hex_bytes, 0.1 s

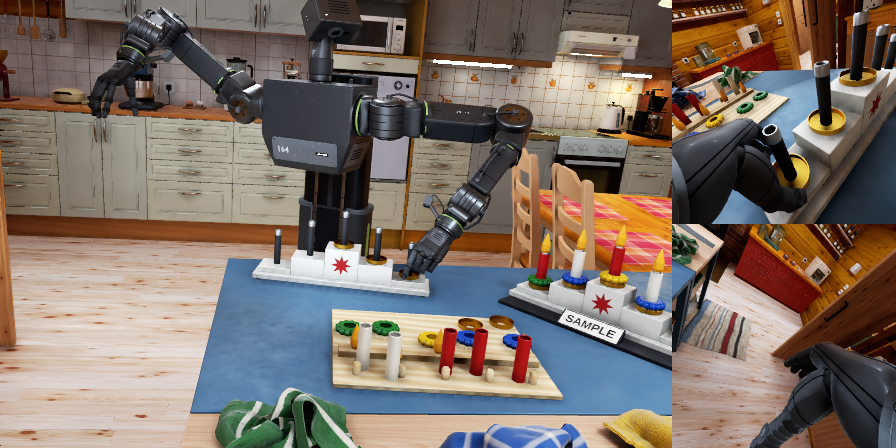R -481 144 1354, 0 100 0, -42 0 -91, 81, tips 13 -10 103, 18 89 104, 3 90 105, -11 90 102, -24 88 86. L 194 439 1238, -36 91 19, 46 1 89, 28, tips 13 -11 104, 12 -65 105, 5 -38 53, -8 -34 48, -18 -34 43. Base. Camera 480, 2 26 96, 100 -7 0

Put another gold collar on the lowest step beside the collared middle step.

80080080080080080000080080080080080080080080080080080080080080080080D7FA7F3800800800D7F7FA8207FF7F87DD8028008008008008008007FC7F4800800800800
